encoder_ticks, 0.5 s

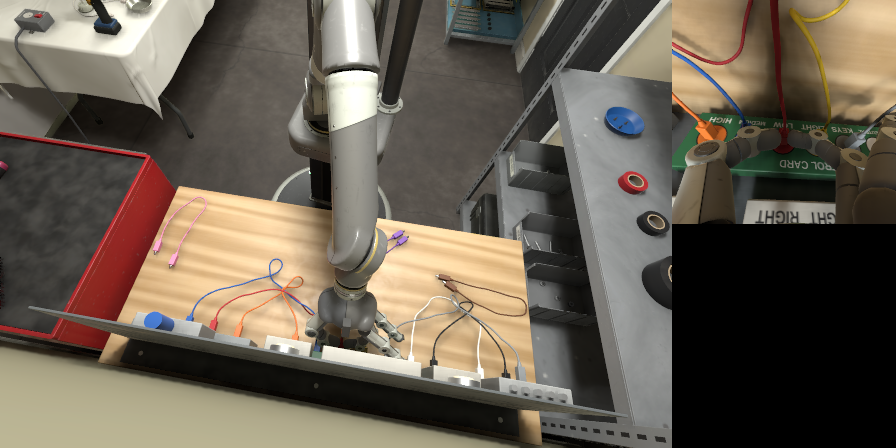R joints -24 23 -2 106 -18 30 -78, 659 223 913, 44 8 -89, -19 98 0, 6, tips 0 -16 157, 30 125 157, 0 14 160, -30 126 156. Torso joints 645. Base. Camera 760 216 1666, -45 -11 -89, -30 95 3
1770,2307,2024,3251,1843,2387,1163,6,0,-16,157,30,125,157,0,14,160,-30,126,156,645,0,0,2048

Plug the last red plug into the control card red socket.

1781,2328,2032,3226,1849,2388,1151,0,0,4,143,30,125,157,0,-19,135,-30,126,156,644,0,0,2048
